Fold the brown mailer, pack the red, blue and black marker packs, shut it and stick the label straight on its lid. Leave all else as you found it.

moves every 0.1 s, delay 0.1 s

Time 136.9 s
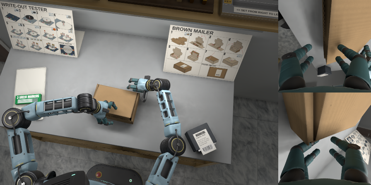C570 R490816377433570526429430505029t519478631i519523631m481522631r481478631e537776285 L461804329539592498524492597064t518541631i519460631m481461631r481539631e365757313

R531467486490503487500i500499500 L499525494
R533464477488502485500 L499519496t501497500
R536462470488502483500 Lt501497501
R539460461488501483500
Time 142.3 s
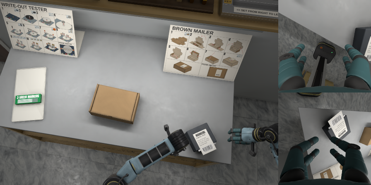C570 R612794299459591507411458515028t519478631i519522631m481522631r481477631e654761222 L532794286490599497595510531101t518559631i519442631m481441631r481559631e476748243

hold
hold
hold
R498500499
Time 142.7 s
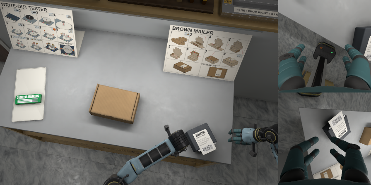C570 R612794299458591507411458515028t519478631i519522631m481522631r481477631e654761222 L533794286490599497595510531101t518559631i519442631m481441631r481559631e476748243

R493502499502499503500
R484506501506497507500
R472510502510495514500e507515493
R460513501514494520500e510520491
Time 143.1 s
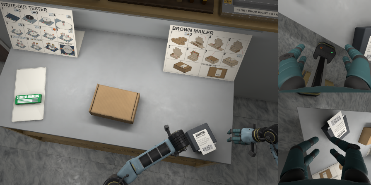C570 R610795299455589509412454512028t519478631i519522631m481522631r481477631e654763221 L533794286490599497595510531101t518559631i519442631m481441631r481559631e476748243

R450513499518494526500e514526485
R442509495521496532500e517529481
R439503489523500537500e520533475
R441496483523505541500e521534471
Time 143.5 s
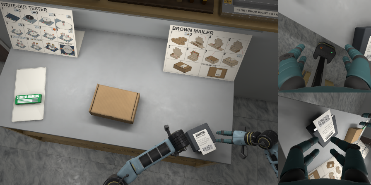C570 R594799300432570521427431496028t519478631i519522631m481522631r481477631e659771216 L533794286490599497595510531101t518559631i519442631m481441631r481559631e476748243

R450490479521511542500e522534465
R463486476518519542500e522533460
R479486474512526539500e521529458
R495491472507531535500e520524456
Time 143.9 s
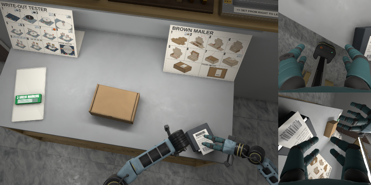C570 R577795294414529542462409484028t519478631i519522631m481523631r481477631e666780204 L533794286490599497595510531101t518559631i519442631m481441631r481559631e476748243

R509499471500535528500e518520456
R519510470494537521500e515517457
R526521468488536514500
R528527466486533508500
